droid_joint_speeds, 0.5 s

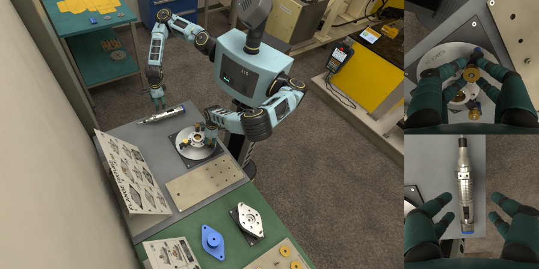R joints 49 94 -72 132 -104 71 -29, 317 -349 101, 0 0 -100, -36 -93 0, 59, tips 19 -38 131, 19 38 131, -19 37 131, -19 -38 131. L joints 103 7 -127 121 -97 53 153, 278 12 63, 0 0 -100, 76 65 0, 14, tips 18 15 131, 19 -15 131, -19 -15 131, -19 15 131. Torso joints 802. Base. Camera 845 428 1079, -45 -38 -81, -69 72 5

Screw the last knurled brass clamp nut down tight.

[0.00, 0.00, 0.00, 0.00, 0.00, 0.00, 0.00, 0.47, 0.000, 0.000, 0.000, 0.000, 0.000, 0.000, 0.000, 0.000, 0.000, 0.000, 0.000, 0.000, 0.00, 0.00, 0.01, 0.00, 0.00, 0.01, 0.04, 0.88, 0.000, 0.000, 0.000, 0.000, 0.000, 0.000, 0.000, 0.000, 0.000, 0.000, 0.000, 0.000, 0.000, 0.000, 0.000, 0.000]
